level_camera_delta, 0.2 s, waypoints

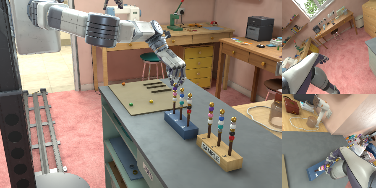R 136 418 1166, 1 100 1, 83 0 -55, 6, tips 13 37 124, 24 56 125, 6 60 125, -10 43 56, -22 41 51. L -164 206 1893, 0 100 0, -79 0 -61, 96, tips 15 12 123, 21 -106 124, 4 -106 125, -13 -107 122, -28 -104 102. Base. Camera 591, 0 37 93, 100 0 0

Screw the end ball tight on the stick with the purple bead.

R499500500499530501494t505515495i498493497m500491497r500499500l501500500 L500500500500500500500 B500500500
